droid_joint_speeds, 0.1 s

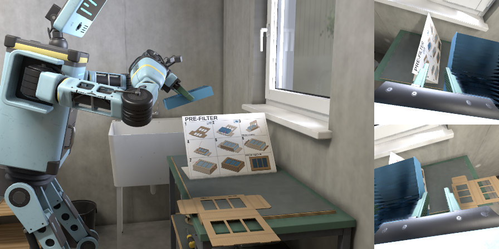R joints 87 24 -59 113 35 -105 -115, 544 -94 1155, 74 -1 -67, -1 -100 1, 38. L joints 93 26 -66 114 -141 101 71, 543 92 1152, 75 0 -67, 0 -100 0, 38. Torso joints 490. Base. Camera 307 -1466 1294, 16 97 -17, 99 -17 -1

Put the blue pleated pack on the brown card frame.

[0.00, 0.01, 0.00, 0.00, 0.00, 0.00, 0.00, 0.64, 0.00, -0.01, 0.00, -0.01, 0.00, 0.00, 0.00, 0.64, 0.000, 0.002, -0.043, -0.01]
